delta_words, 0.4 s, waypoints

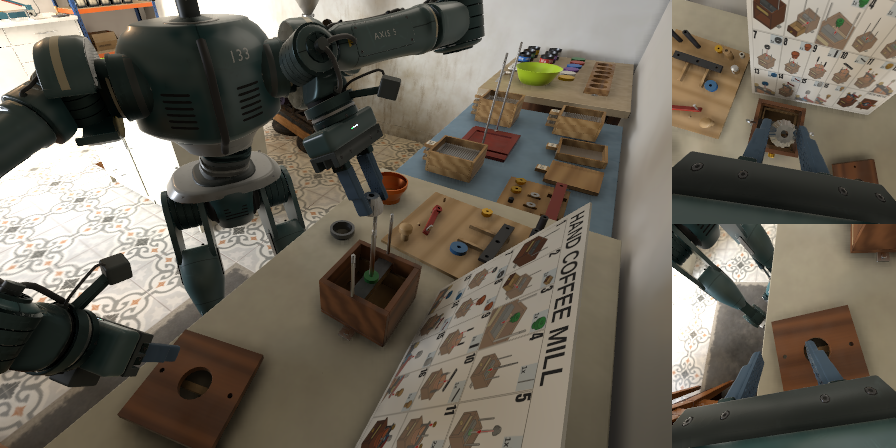R -266 420 265, 16 87 48, 95 0 -32, 59. L 47 278 410, 40 87 -28, -58 1 -82, 36. Base. Camera 512, -1 62 79, 100 2 0

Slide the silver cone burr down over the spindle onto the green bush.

L right 7 down 2 near 5 tipaway 0 close 35 B500500500
